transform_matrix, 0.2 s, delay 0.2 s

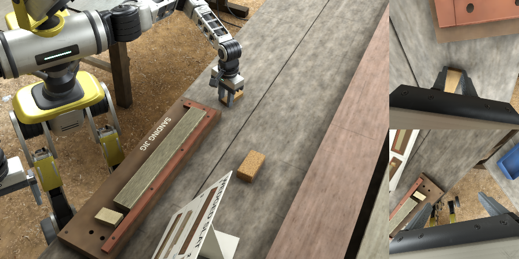R 504 -238 1057, 0 0 -100, 0 -100 0, 110. L 197 507 815, 0 0 -100, -98 -21 0, 31. Base. Camera 1164 -173 1848, -61 35 -71, 49 87 1
right matrix: 1.000 0.000 0.000 0.504 0.000 -1.000 0.000 -0.238 0.000 0.000 -1.000 1.057; gripper: 0.110
left matrix: 0.205 -0.979 0.003 0.197 -0.979 -0.205 -0.001 0.507 0.002 -0.002 -1.000 0.815; gripper: 0.031
base: 0.000 0.000 0.000

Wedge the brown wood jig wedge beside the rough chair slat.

left matrix: 0.188 -0.982 0.003 0.198 -0.982 -0.188 -0.001 0.503 0.002 -0.003 -1.000 0.852; gripper: 0.021
